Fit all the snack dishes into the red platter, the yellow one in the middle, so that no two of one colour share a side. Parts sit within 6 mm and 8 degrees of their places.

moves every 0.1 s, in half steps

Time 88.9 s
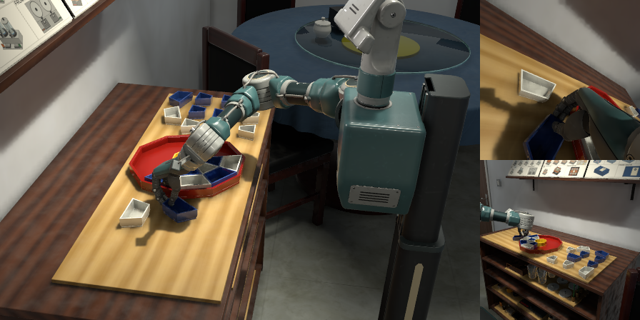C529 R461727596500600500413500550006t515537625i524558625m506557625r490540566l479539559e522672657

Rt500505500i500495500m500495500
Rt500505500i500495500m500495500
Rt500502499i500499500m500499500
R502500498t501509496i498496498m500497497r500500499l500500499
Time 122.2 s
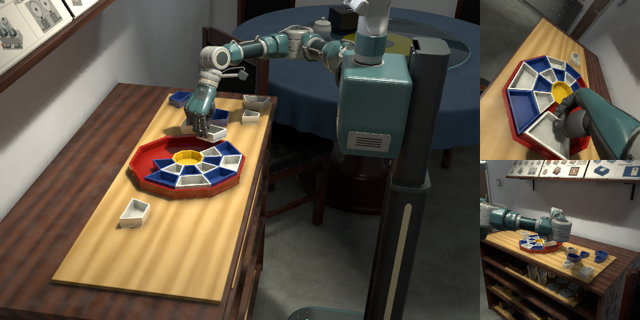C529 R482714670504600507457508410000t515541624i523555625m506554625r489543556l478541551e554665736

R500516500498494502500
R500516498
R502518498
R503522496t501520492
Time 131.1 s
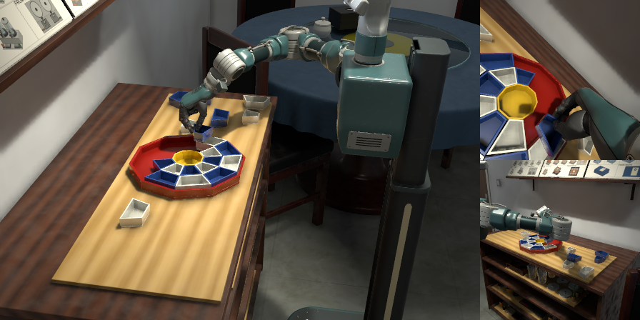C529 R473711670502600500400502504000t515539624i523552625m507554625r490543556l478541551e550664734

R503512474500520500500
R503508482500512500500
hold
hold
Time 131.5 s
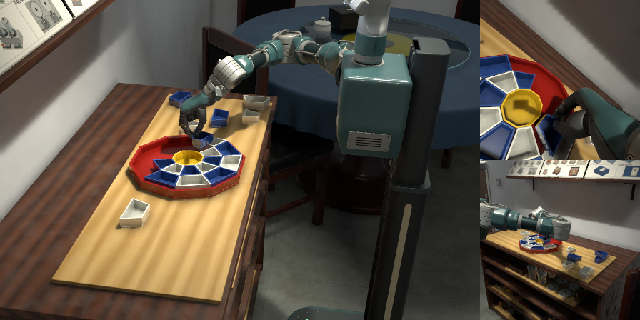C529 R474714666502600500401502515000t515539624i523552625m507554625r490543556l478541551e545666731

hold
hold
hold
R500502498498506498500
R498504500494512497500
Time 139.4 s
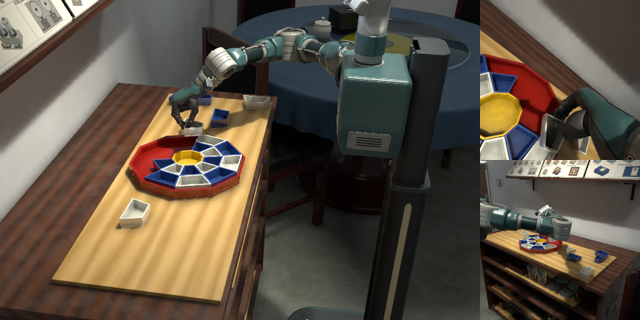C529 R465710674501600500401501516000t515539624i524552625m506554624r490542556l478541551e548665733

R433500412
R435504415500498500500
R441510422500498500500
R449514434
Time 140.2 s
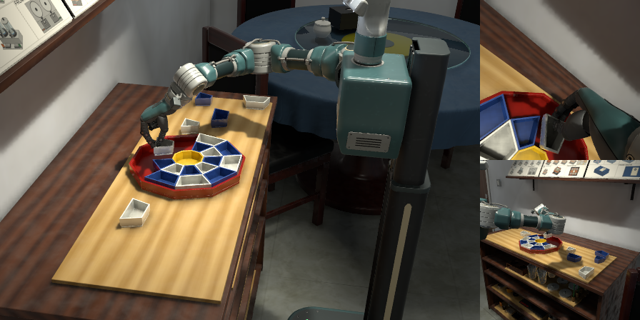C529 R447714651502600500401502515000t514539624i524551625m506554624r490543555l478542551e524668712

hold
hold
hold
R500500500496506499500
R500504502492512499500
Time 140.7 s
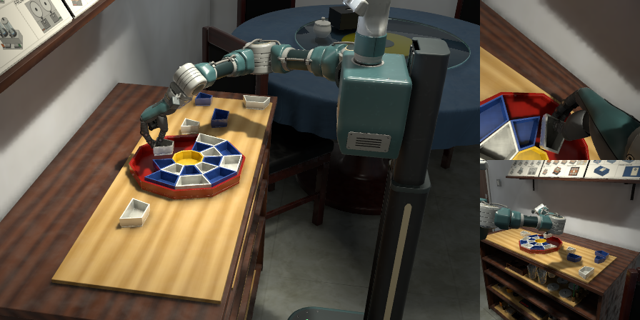C529 R447714651503600498402503518000t514539624i524551625m506554624r490543555l478542551e524668712

R497510504490514498500
R497512504492512499500
R500514502496508499500
R500516498
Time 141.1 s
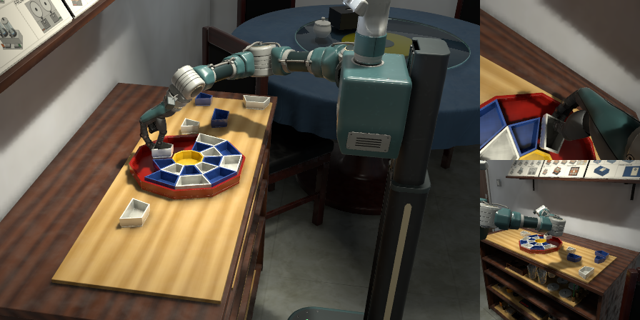C529 R446717652503600493403505525000t514539624i524551625m506554624r490543555l478542551e524671712

R501520496
R503522496
R502520498
R502518498500500500500
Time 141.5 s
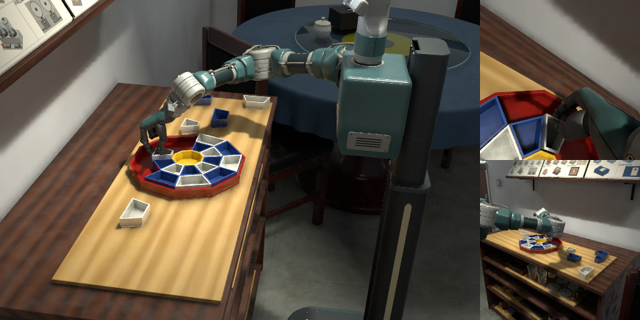C529 R446722652503600493403505525000t514539624i524551625m506554624r490543555l478542551e525673712

R503514496
R503512496
R503506496
R503504496
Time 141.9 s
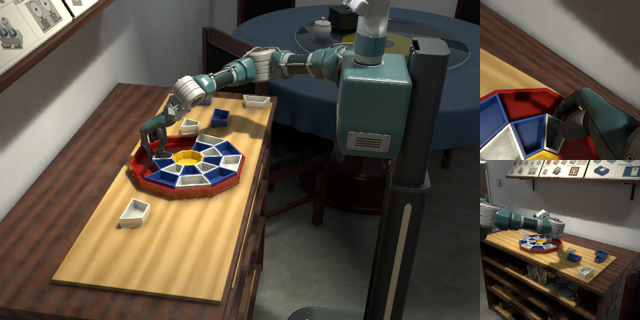C529 R446724652503600493403505525000t514539624i524551625m506554624r490543555l478542551e525674711

hold
R502500498
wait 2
R502498498t502510497i498494498m500496499
Rt499500500i500499500m500499500
R502496498t500499500i500501500m500501500
R502494498t500499500i500502500m500502500
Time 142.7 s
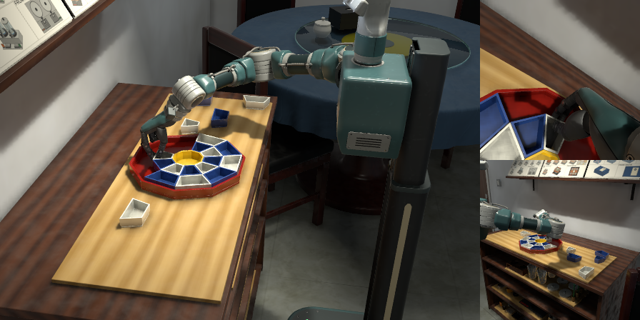C529 R446724652503600493403505525002t514537625i524553626m506555625r490543555l478542551e525674711

R502488498t500499499i500503499m500503499
R502478500t500498500i500503500m500503500
R502462509t501495500i500507500m500505500r500498504l500498503
R501452525t501496500r500499503l500499503
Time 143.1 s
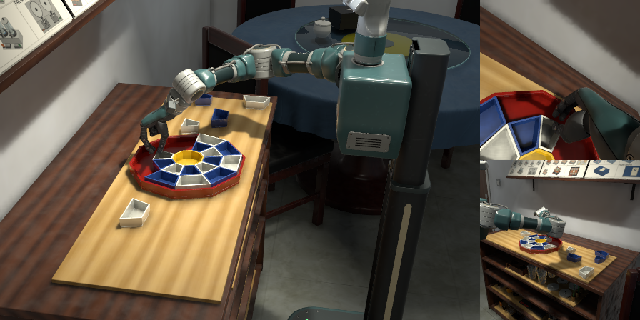C529 R447718653503600493403505525010t514534624i524558625m506559625r490542557l478541552e525672712

R502458553500502500500r500498507l501498506e520472532
R504472578502504500500i500502500r500499504l501499503
R504486596502506500500
R506496601502506500500r500500502l500500502
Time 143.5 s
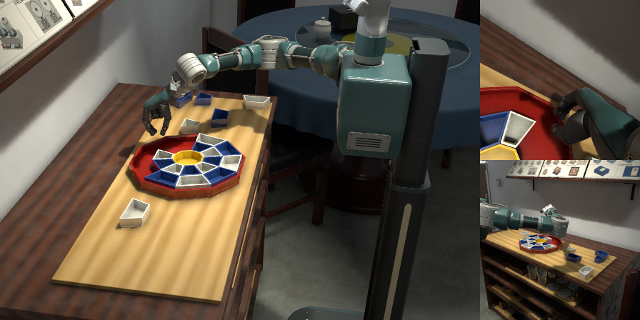C529 R447713671503600494404505529013t515532624i524561625m506561625r490541562l479540556e532668721

R503500602502504500500
R503498602502504500500r500500502e548486539
R503498604504506503500r500500502l500500502
R505498603r500500502
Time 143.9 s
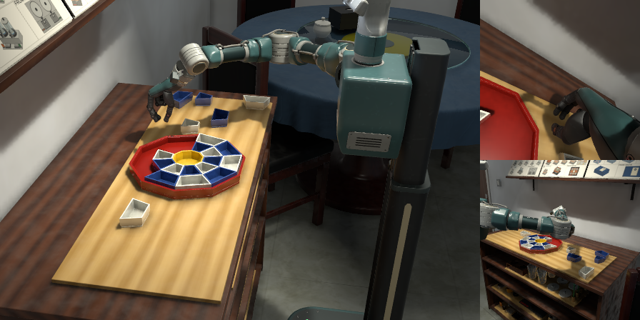C529 R447713694502600495405503532014t515532624i524561625m506561625r490541564l478540558e542666729

R505500603502504500500
R505498605502506500500l501499501
R503498604504506501500
R503498602504506501500
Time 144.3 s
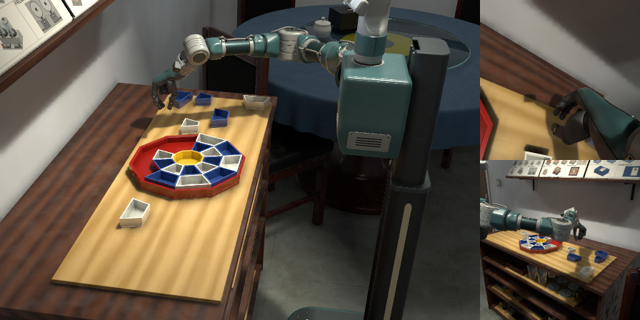C529 R448713717502600497407503535014t515532624i524561625m506561625r490541565l479539560e550665734

R503498602e524490513
R505498603502504502500e520488512
R505498603502506502500
R505500603502506500500
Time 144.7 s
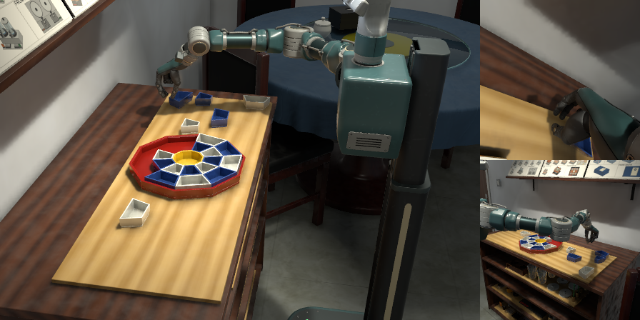C529 R449713740501600497408502539014t515532624i524561625m506561625r490541566l479539560e554663736

R503506602504506501500
R504514600
R503522590504504503500
R504526578502504502500
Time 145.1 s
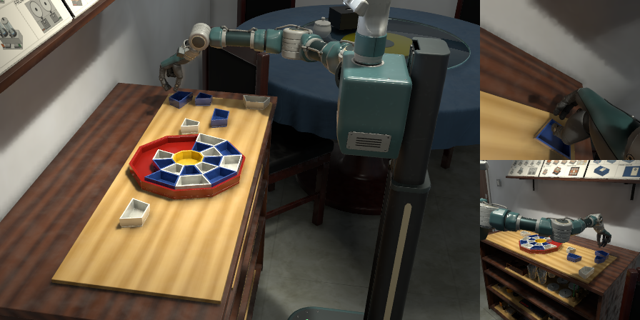C529 R449717761500600499409501542014t515532624i524561625m506561625r490541566l479539560e553665736

R504522554502504500500
R504512531
R502504511
hold
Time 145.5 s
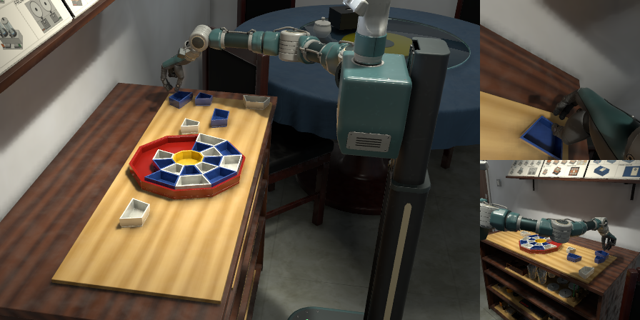C529 R449720767500600499410500543014t515532624i524561625m506561625r490541566l479539560e551666734

hold
R502498498
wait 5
R503496496
hold
R503496496
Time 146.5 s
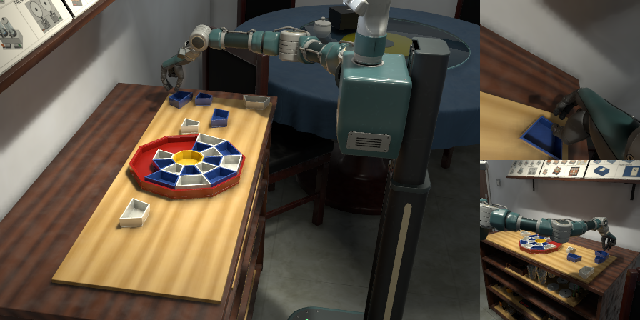C529 R449720767500600500410500543014t515532624i524561625m506561625r490541566l479539560e551666734

hold
hold
R503504496
R505510495
R507516495
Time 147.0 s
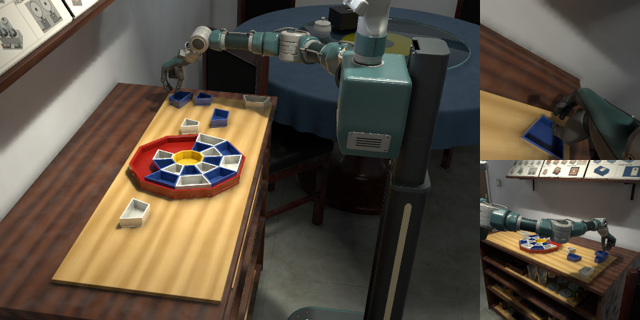C529 R449721767500600500410500543014t515532624i524561625m506561625r490541566l479539560e551667734

R507520497502500500500
R505520497
R503518496t500501500i500497500m500498500
R501512496t500504500i500495500m500496500
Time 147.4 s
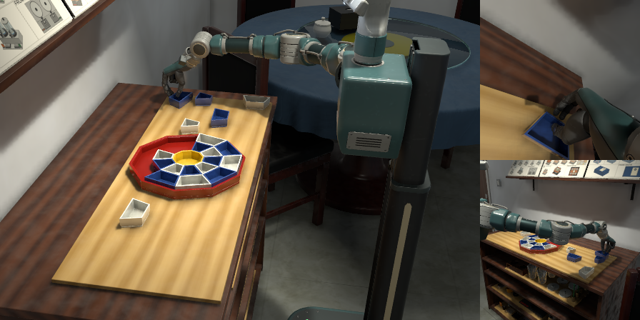C529 R450726767500600500410500543012t515533624i524560625m506560625r490541566l479539560e552668734

R501506496
Ri500495500m500496500
Rt500503500i500495500m500496500
Rt500503500i500495500m500496500
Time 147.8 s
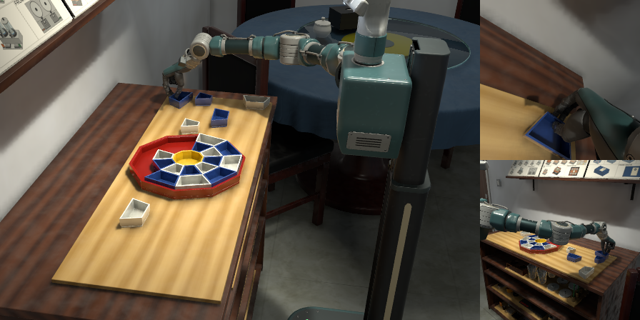C529 R450727767500600500410500543003t515537624i524554626m506555625r490541566l479539560e551669734

Rt500503500i499499499m500496500
Rt499500500i499498499m501500500
Rt501507497i498495498m500498498r500500499l500500499
R502488498t502515494i498491497m499494496r500500497l500500497
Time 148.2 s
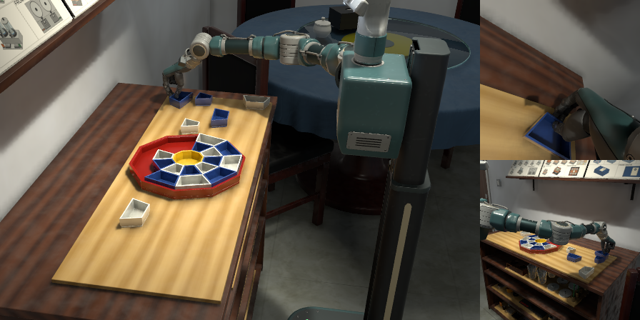C529 R450726767500600500410500543001t515538624i524553625m506554625r490541565l479539559e551669734

R503474496t502519492i498490496m499492495l501500497e496486501
R503452494t502518493m499493496r500500497
R504436491500496500500m500493497r500500497l501501497
R506434479500488500500
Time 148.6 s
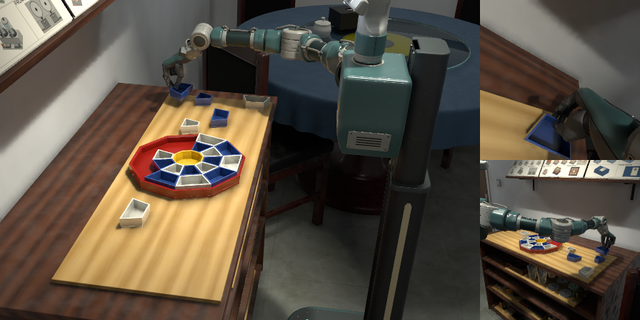C529 R450716766500600500409500541000t515538623i524552625m506553624r490541561l480539556e553665735

R509444465500478500500r500500497
R511466453500470498500r499500497l500500498
R510484445498466498500
R511494441498464498500r500501497l500500498
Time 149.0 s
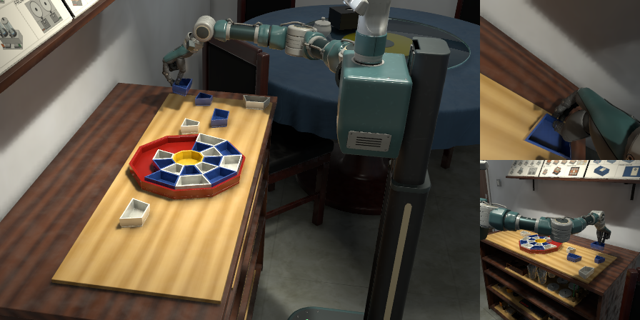C529 R452710758501600500403501523000t515538624i524552625m507553624r490540558l479540553e556663737

R511496441500462498500
R513498441500462498500
R513496441498462500500r499501499l500501499
R513498441498462500500
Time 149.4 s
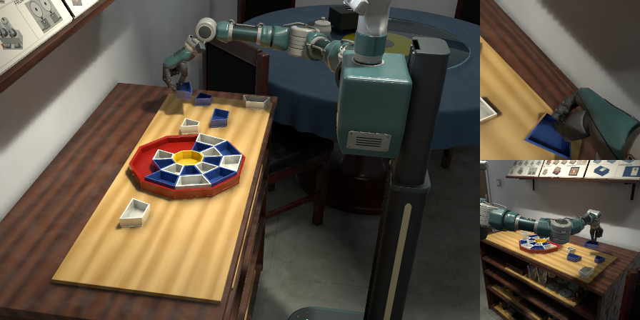C529 R454710744501600500400501491000t515538624i524552625m507553624r490542556l479540552e559664738

R511498441500464498500e496498499
R511498441500464498500
R511496441500462498500
R513498441500462498500
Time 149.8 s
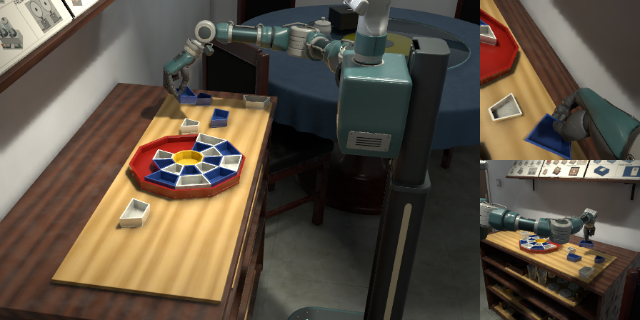C529 R456710732502600501407503464000t515538624i524552625m507553624r490542556l478541551e559664738

R511498441500464498500
R511500441500464498500
R511498441500462498500
R511496441500462498500
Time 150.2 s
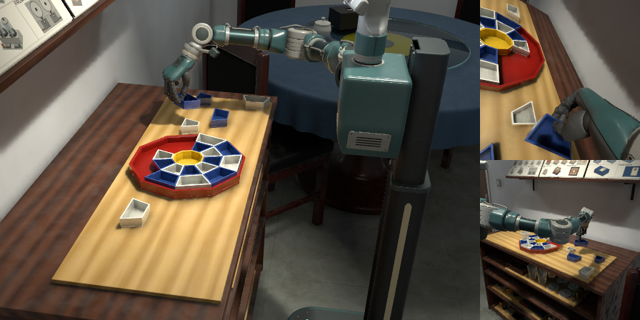C529 R458710720503600503420504440000t515538624i524552625m507553624r490542556l478541551e556665737

R513496441500464500500
R513498441500464500500
R513500441502464498500i498493497r500501499l500501499
R511498441502462498500e474502487
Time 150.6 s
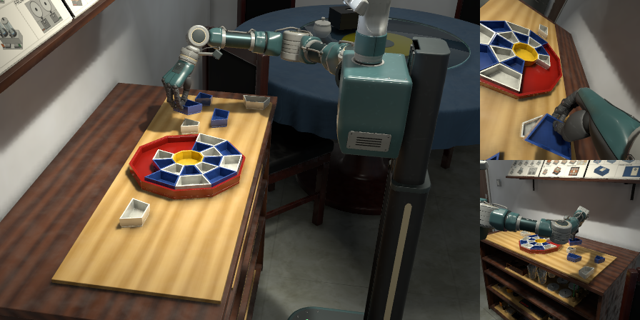C529 R460710709503600504437505423000t515538624i524552625m507553624r490542556l478541551e553667735

R511498441500462498500e474498487
R511498441500464498500
R513498441502464498500
R513498441502462500500
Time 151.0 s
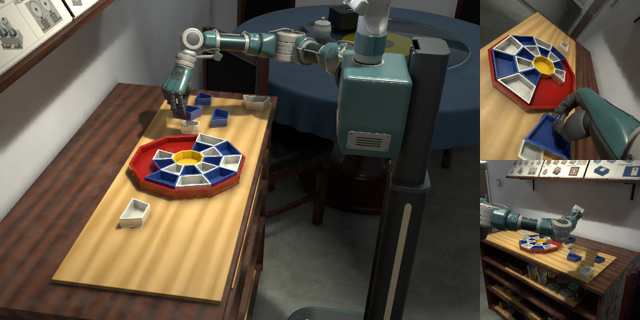C529 R463710696502600506464506407000t515539623i524552625m507553624r490543555l478542551e547667732

R511498441502462500500
R511498441502464498500
R513498441502464498500
R513500441500464500500
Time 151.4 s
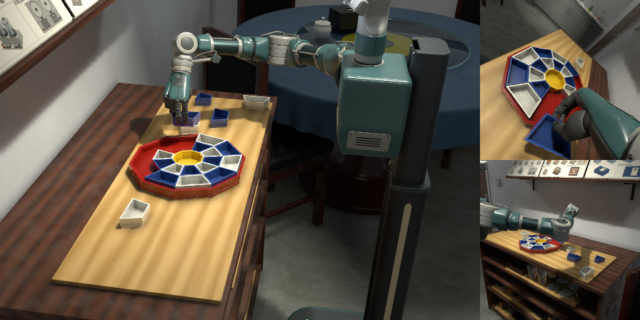C529 R465710683500600507491507401000t515539623i524552625m507553624r490543555l478542551e541668728

R513504443500464500500
R512510447502466498500
R508514455502472498500
R506512467500480500500e483502485
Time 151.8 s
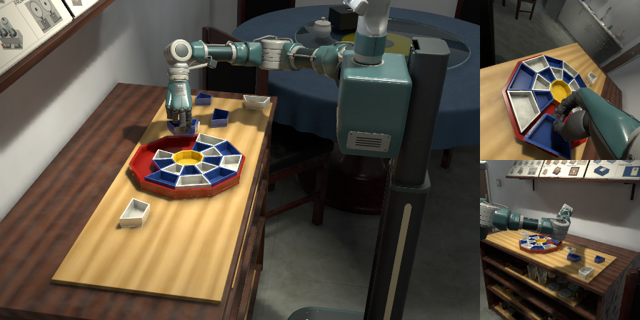C529 R466713673499600508514508401000t515539623i524552625m507553624r490543555l478542551e535670723

R506508481500488500500
R504502491
hold
hold
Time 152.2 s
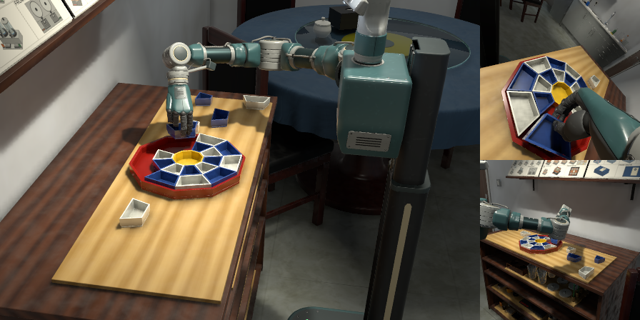C529 R467714672499600508517508402000t515539623i524552625m507553624r490543555l478542551e534670722

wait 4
R502500498
hold
hold
Rt503518493m499492496
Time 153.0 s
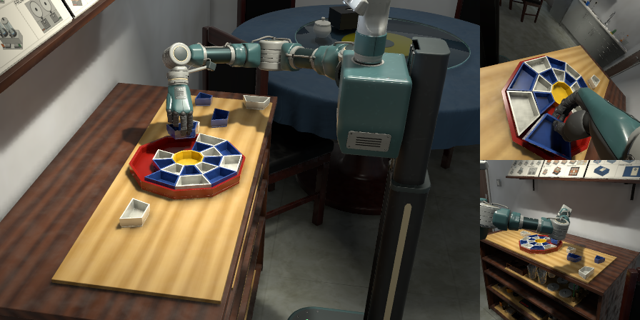C529 R467714672499600508517508402000t515539623i524552625m507553624r490543555l478542551e534670722

hold
R502500498502500502500
R501506496504506503500
R499512496503514505500
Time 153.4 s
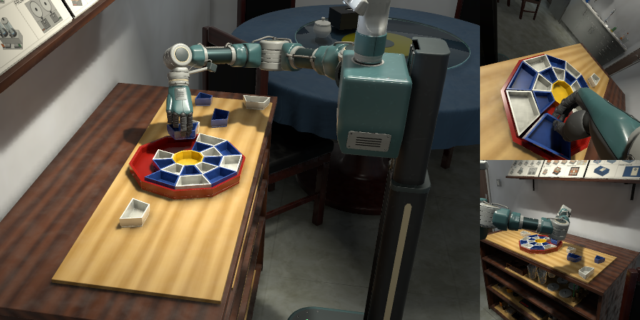C529 R467715672498600509514509401000t515539624i524552625m506553624r490543555l478542551e534670722

R499514496502512502500
R500516498
R501520496
R501520496
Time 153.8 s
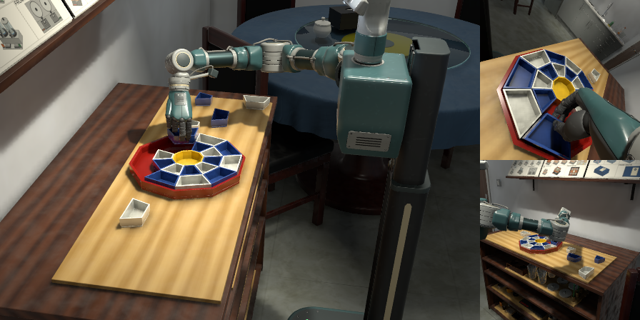C529 R466719672498600509510510401000t515539624i524552625m506553624r490543555l478542551e535672723

R502520498
R504518499
R504514501
R504510501502502502500
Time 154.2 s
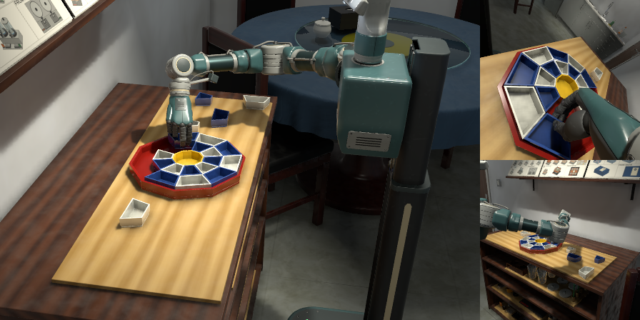C529 R467723672498600509510510401000t515539624i524552625m506553624r490543555l478542551e536674723

R502506498
R502502498
hold
hold
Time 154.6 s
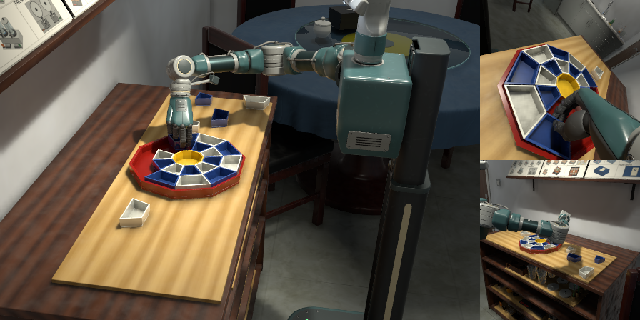C529 R467724672497599510509510401000t515539624i524552625m506553624r490543555l478542551e537674723

hold
Rt501509497i499497499m499496498
R502496498t501500500i500499500m500499500
Rt500499500i500501500m500501500
R503494496500500500500t500499500i500502500m500502500
R503488496t500499500i500503500m500502500
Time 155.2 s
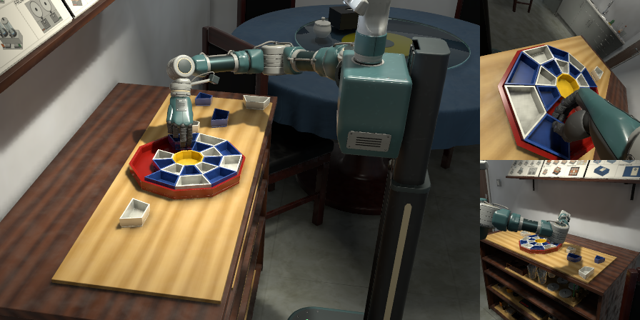C529 R467723672497599510509510401003t515536624i524553625m506555625r490543555l478542551e537674723

R502478500t500498500i500503500m500503500
R500462510498500500500t500495500i500506500m500505500r500499504l500499503
R502452523t500496500i500506500m500505500
R503460549496496497500t500498500r500498507l501498506
